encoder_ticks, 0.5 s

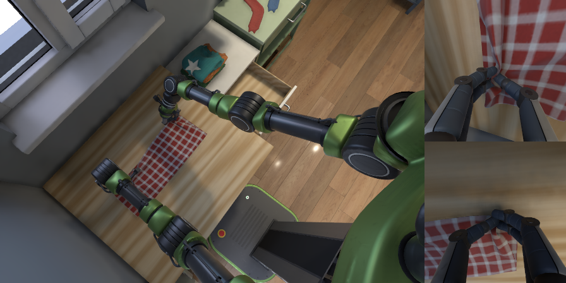R joints -2 46 24 42 -74 77, 684 -127 773, 0 -1 -100, 2 -100 1, 0, tips 0 -2 139, 12 3 142, -12 8 143. L joints 0 31 53 -4 -109 -6, 638 223 782, 26 0 -96, -96 11 -26, 0, tips 0 6 146, 12 -5 148, -12 -5 147. Torso joints 646. Base. Camera 285 133 1918, 15 -24 -96, -79 -61 3
2021,2566,2325,2521,1211,2930,0,0,-2,139,12,3,142,-12,8,143,2043,2404,2656,2005,806,1984,0,0,6,146,12,-5,148,-12,-5,147,646,0,0,2048

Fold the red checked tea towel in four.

2019,2562,2325,2524,1215,2928,0,0,11,133,12,-7,138,-12,-8,138,2044,2405,2653,2005,807,1984,0,0,-22,128,12,19,135,-12,18,135,645,0,0,2048
